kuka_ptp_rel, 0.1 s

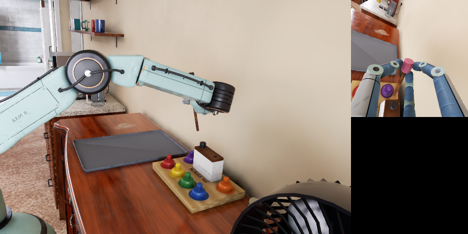R joints 139 52 59 77 83 -16, -343 -620 1242, 59 -75 -30, -78 -62 1, 19, tips 0 -24 149, 12 8 147, -13 7 147. Torso joints 308. Base. Camera -712 266 1480, 43 -85 -30, -88 -47 6

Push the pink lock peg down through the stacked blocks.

PTP_REL {A1 1.85, A2 1.82, A3 -0.76, A4 1.99, A5 0.66, A6 0.68}
GRIP(4.1)
